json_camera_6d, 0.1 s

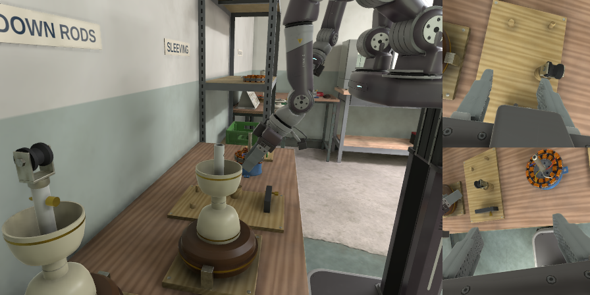R 295 -226 1067, -49 87 -1, 15 9 99, 94. L 81 41 813, -57 74 36, 19 -30 93, 62. Base. Camera 431, 1 -96 -29
{"right": {"position": [0.295, -0.226, 1.067], "rotation": [-0.857, -0.486, 0.172, 0.147, 0.090, 0.985], "gripper": 0.094}, "left": {"position": [0.081, 0.041, 0.813], "rotation": [-0.800, -0.600, -0.026, 0.194, -0.300, 0.934], "gripper": 0.062}, "base": [0.000, 0.000, 0.000]}

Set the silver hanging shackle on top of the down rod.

{"right": {"position": [0.295, -0.226, 1.067], "rotation": [-0.857, -0.486, 0.172, 0.146, 0.091, 0.985], "gripper": 0.094}, "left": {"position": [0.083, 0.051, 0.863], "rotation": [-0.793, -0.608, -0.020, 0.202, -0.293, 0.935], "gripper": 0.062}, "base": [0.000, 0.000, 0.000]}
